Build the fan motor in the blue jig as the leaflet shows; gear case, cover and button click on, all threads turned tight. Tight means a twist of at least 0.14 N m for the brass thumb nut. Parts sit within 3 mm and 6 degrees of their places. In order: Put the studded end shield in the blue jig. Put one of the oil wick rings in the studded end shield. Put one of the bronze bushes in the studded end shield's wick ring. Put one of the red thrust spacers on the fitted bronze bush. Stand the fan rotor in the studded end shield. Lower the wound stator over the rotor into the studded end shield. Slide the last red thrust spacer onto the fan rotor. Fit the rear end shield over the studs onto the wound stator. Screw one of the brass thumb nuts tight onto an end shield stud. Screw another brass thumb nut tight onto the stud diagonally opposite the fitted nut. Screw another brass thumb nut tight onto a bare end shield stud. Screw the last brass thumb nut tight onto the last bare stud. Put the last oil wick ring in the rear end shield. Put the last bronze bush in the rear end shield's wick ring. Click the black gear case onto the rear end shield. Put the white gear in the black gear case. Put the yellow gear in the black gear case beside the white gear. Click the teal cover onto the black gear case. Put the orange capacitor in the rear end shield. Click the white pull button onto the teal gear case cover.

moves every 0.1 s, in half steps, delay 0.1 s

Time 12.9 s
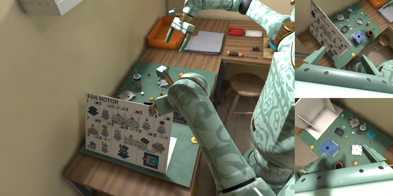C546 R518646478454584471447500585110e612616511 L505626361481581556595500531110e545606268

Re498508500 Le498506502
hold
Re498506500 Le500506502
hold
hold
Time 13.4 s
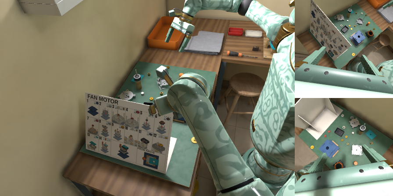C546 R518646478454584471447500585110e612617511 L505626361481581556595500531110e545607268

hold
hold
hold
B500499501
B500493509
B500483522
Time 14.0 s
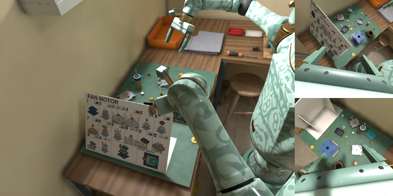C546 R517646478454584471447500585110e611617511 L505626361481580556595500531110e546607268

B500471537
B501461550
B501455559
B501450564
B501450565
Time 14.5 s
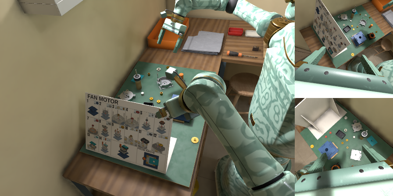C546 R507646476459584465436500577110e595617522 L511626359474580553590500544110e563607272

B502453561
B502458554
B501466543
B500477530
B500489515
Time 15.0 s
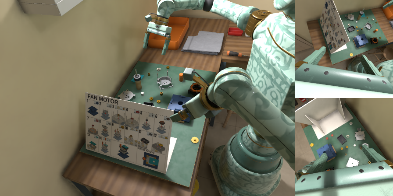C546 R492646472467584457421500562110e569617534 L519626357463581547579500562110e588607283

hold
hold
hold
hold
hold
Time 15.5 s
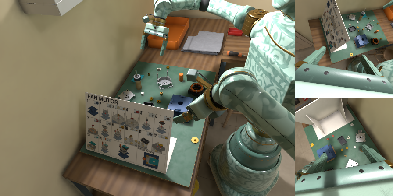C546 R490646470468584457420500560110e565617535 L520626356462580546577500564110e591607285

R500502500 L502498500
R500506498e498512500 Le498502500
R500512500e496520499 Le498506502
R502518500e494528499 L500498500
R500520500e496530501 Le494514501
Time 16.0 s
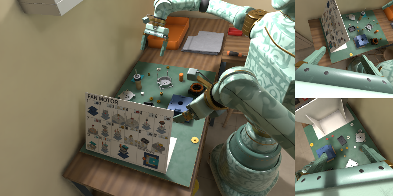C546 R490648470468584457420500560110e565619535 L521626357462580546577500564110e591608285

R500524500e496532501 Le492514501
R502530500e496538501 Le492518503
R502534500e494542501 Le490518503
R500538500e494546501 L502498500e487524504
R498540500e494548501 Le487522504
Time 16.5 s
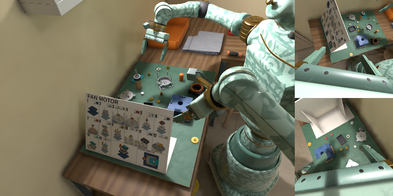C546 R490656470468584457420500560110e564631536 L520626357462581546577500564110e588613286

R500542500e493546503 Le489520504
R502544500e493550503 Le487522504
R502544500e493552503 Le485524506
R502546500500500498500e493554503 Le485524506
R500544498e493552503 Le485524506
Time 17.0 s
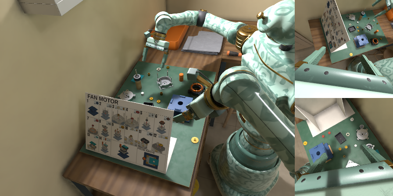C546 R490667470468584457420500560110e562641536 L520625356462581545577500564110e586618287

R500542500e493550503 Le485524506
R502542500e495550503 L502500502e485522506
R502540500e497546504 Le487520506
R502538500e495542503 Le487518506
R502534500e495542503 Le487520506
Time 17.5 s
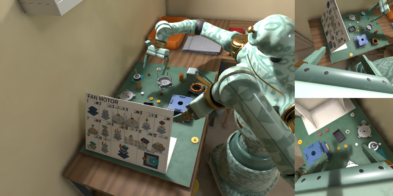C546 R489678470468584457420501560110e561654537 L520625357462581545577500564110e582623288

R500530500e493540503 Le487518506
R500526500e493540503 L500500500e489518506
R502522500e495534503 Le491516505
R502516498500500502500e498526502 Le493512503
R502510498e500518502 L502500500
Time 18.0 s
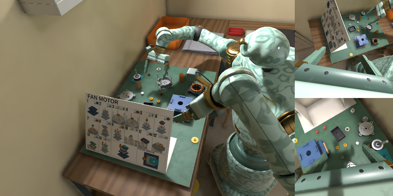C546 R489686470468584457420501560110e559666538 L520626357462581545577500564110e578628290

R502506500e498512500
hold
hold
hold
R510500516505508495492 L513504482500498500500
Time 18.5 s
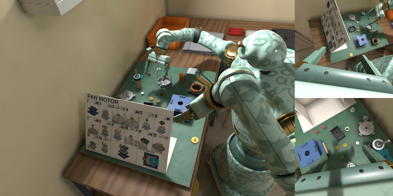C546 R490687470468584457420500560110e559667538 L520626357462581545577501564110e578629290

R519502533512518490500 L526512461500494500500
R531512549521534479500 L541524439498484498500
R537524562529548468500 L549538426497474495500
R540534571532558458500 L550548420495468493500
R544540571529562452500 L550552418495466493500
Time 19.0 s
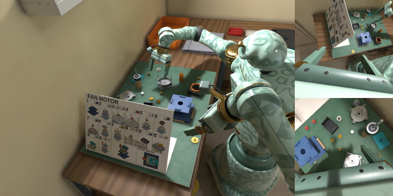C546 R495690480473593475435501576102e560665539 L528630345458581540570500572110e587634283

R542540561523554455500 L550552418495466493500
R536538548515542464500 L552552419495468493500
R522532527509524479500 L549554424495470491500
R510528512505510491500 L547554430497472492500
R504516503 L534546448497480495500
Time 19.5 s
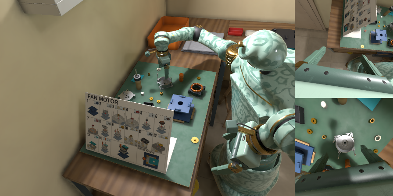C546 R504700494500600498472502596102e559664538 L540644324453585524546500589110e606646274

L523534467498490498500
R500500500 L510518485
L505506495
hold
hold
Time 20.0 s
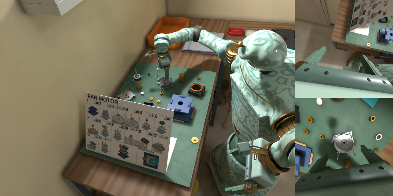C546 R504702494501600499473501596102e559665538 L546652316453586519537500593110e615652273

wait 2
R500516500
R502534500
R502548502
R502554502500500502500
R502556500
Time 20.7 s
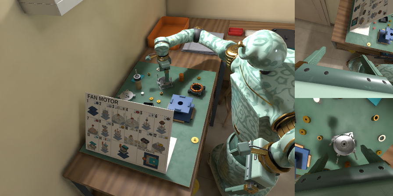C546 R504708494501600499473501596102e560667538 L546652316453586519537500593110e615652273

R502552500
R502542500
R500532500
R500516500
hold
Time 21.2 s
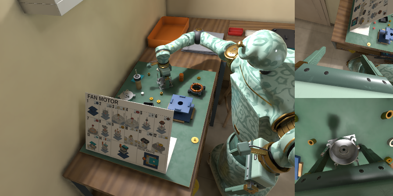C546 R504721494501600499473501596102e561670539 L546652316453586519537500593110e615652273

hold
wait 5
R500498500500500500460
R500498500500500500460
R502498500500500500460
R502500500500500500490
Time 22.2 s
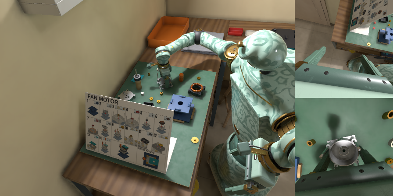C546 R504721494501600499473501596083e561670539 L546652316453586519537500593110e615652273

R503486496500500500490
R503466490500498500490
R509444469500488500500
R519430438500472500500
R529426411500458500500
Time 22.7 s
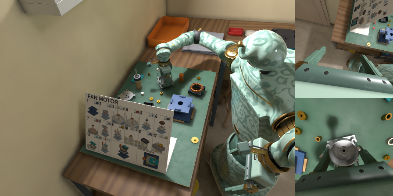C546 R506711487500600499464501593083e558668537 L545652316453586519537500593110e615652273

R533432398500450500500
R534440390500446500500
R535446386498444500500
R537454384498442498500
R537460382498442498500
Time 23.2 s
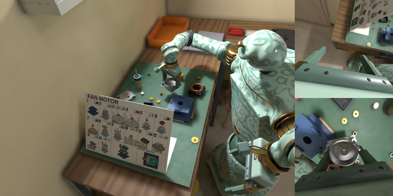C546 R515696460501600500425501566083e541663524 L545652316453586519537500593110e615652273

R537474384500446500500
R534494390500454500500
R527516415498466500500
R515534450498482498500
R507534479498494500500
